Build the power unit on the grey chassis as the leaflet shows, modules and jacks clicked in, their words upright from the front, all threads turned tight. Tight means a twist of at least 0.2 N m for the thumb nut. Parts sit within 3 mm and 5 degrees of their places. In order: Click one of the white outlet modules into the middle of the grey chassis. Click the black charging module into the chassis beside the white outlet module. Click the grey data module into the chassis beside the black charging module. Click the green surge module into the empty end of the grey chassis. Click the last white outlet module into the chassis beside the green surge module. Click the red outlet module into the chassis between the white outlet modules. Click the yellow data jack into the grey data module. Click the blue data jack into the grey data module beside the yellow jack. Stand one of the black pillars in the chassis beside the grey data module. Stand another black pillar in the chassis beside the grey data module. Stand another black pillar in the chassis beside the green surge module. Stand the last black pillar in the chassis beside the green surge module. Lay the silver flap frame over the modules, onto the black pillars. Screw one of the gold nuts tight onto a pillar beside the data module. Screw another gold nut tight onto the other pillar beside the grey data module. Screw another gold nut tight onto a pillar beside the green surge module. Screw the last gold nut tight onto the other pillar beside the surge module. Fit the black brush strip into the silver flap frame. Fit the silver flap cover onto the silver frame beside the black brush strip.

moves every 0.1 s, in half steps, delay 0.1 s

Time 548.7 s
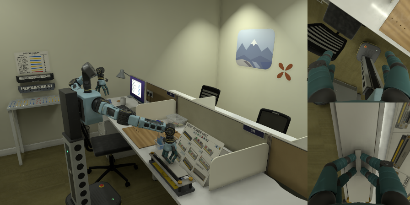C516 R524696592499600501590500543006t519488630i519510630m481510630r481488630e450624604 L369631802500600501584501445112t519566631i519434631m481434631r481566631e301611809

hold
R498498501499500498500
hold
hold
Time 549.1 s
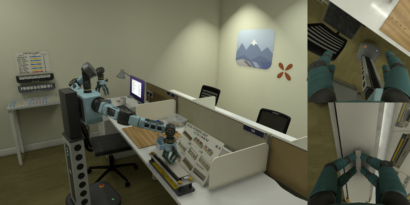C516 R524697592500600500590500543006t519488630i519510630m481510630r481488630e451624605 L369631802500600501584501445112t519566631i519434631m481434631r481566631e301611809

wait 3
R495494504
Rt500524487m500462472r500538472
R495494504
hold
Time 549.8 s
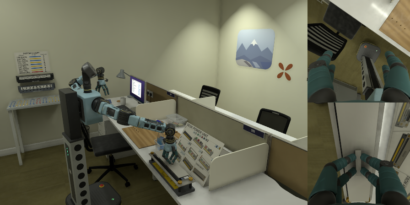C516 R524697592500600500590500543006t519488630i519510630m481510630r481488630e450624604 L369631802500600501584501445112t519566631i519434631m481434631r481566631e301611809

hold
hold
R501500504499500498500
R507506506498500494500
R510510509497500493500
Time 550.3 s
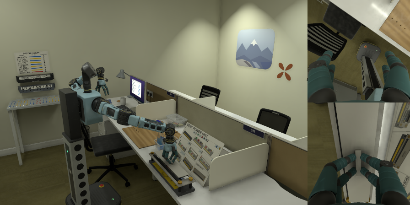C516 R524697592500600500590500543006t519488630i519510630m481510630r481488630e450624604 L369631802500600501584501445112t519566631i519434631m481434631r481566631e301611809

R512510508497500493500
R508508505
R503506503
R498504501
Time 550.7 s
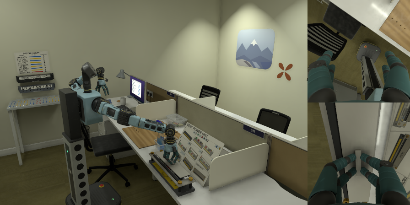C516 R526699593504600499590497543006t519488630i519510630m481510630r481488630e451625604 L369631802500600501584501445112t519566631i519434631m481434631r481566631e301611809

R493502498
R494502500
R494502502
hold
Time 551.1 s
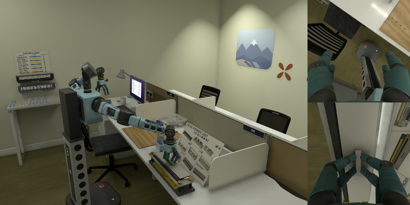C516 R526700593504600499590497543006t519488630i519510630m481510630r481488630e451625604 L369631802500600501584501445112t519566631i519434631m481434631r481566631e301611809

R498500505
R498500505
R498502505503500501500
R495504504
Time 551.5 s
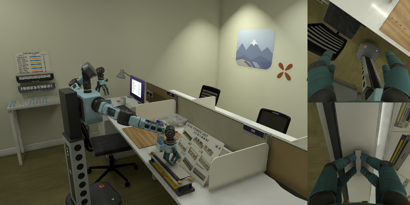C516 R526701594504600499590497543006t519488630i519510630m481510630r481488630e451625605 L369631802500600501584501445112t519566631i519434631m481434631r481566631e301611809

R494504502
R496506501
R497506499500500500500i500464474m500462471r500538471
hold
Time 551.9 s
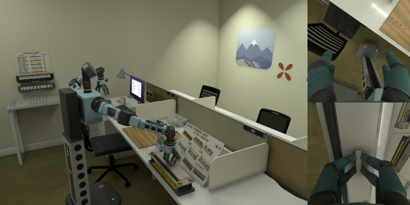C516 R526702594503600501590497543006t519488630i519510630m481510630r481488630e451625605 L369631802500600501584501445112t519566631i519434631m481434631r481566631e301611809

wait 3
R499498498
R499494498
R499492498499500498500
R500492496
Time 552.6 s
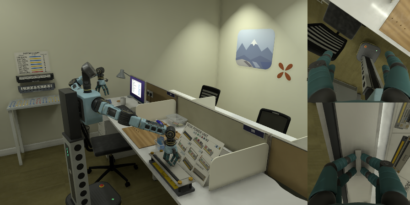C516 R526702594502600501590498543006t519488630i519510630m481510630r481488630e452626606 L368631802500600501584501445112t519566631i519434631m481434631r481566631e301611809

R500492494
R500494494i500463473
R499496496
R499498498
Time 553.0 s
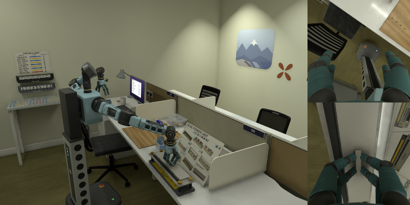C516 R526702593503600501590497543006t519488630i519510630m481510630r481488630e452626606 L369631802500600501584501445112t519566631i519434631m481434631r481566631e301611809

R497500499
R497502499
R496504500
R498504501
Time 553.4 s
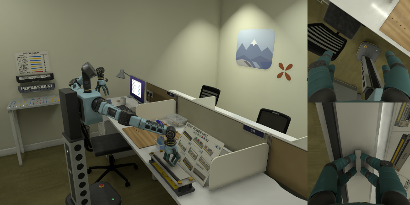C516 R526702593503600501590497543006t519488630i519510630m481510630r481488630e452626606 L369631802500600501584501445112t519566631i519434631m481434631r481566631e301611809

R498502501
hold
hold
R498498501t500512495i500479489m500478488r500522488
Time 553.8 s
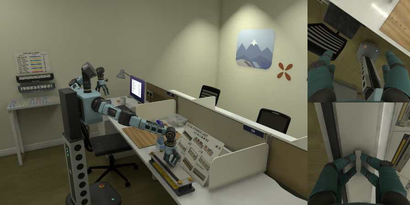C516 R526703593503600501590497543006t519488630i519510630m481510630r481488630e452626606 L369631802500600501584501445112t519566631i519434631m481434631r481566631e301611809

Rt501500500i500501500m500499500r500499500
Rt500498500i500502500m500502500r500498500
Rt500496500i500504500m500504500r500496500
Rt500489500i500512500m500512500r500490500
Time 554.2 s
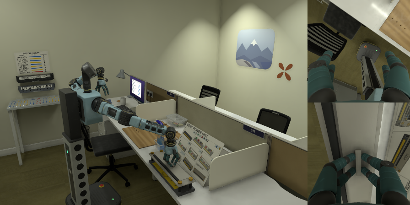C516 R526703593503600501590497543011t519486630i519513631m481513631r481486630e452626606 L368631802500600501584501445112t519566631i519434631m481434631r481566631e301611809

Rt500484500i500516500m500517499r500484500
Rt500489501i500513500m500513500r500483500
Ri500507500m500507500r500485500
R497500499t500498501r500490500
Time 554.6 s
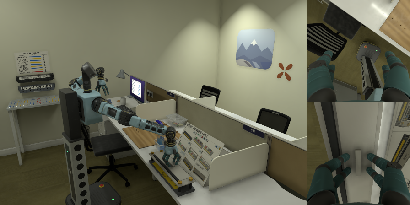C516 R526703593503600501590497543038t519472630i519527631m481527631r481471630e453626606 L368631802500600501584501445112t519566631i519434631m481434631r481566631e301611809

Rr500500501
Rr500505501
hold
Rt499498501r500505500
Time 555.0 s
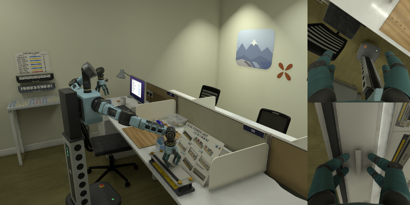C516 R526703593503600501590497543040t519472631i519528631m481528631r481468631e453626606 L368631802500600501584500445112t519566631i519434631m481434631r481566631e301611809

Rr500504500
R498492501r500504500
R497478499r500501500
R492452497
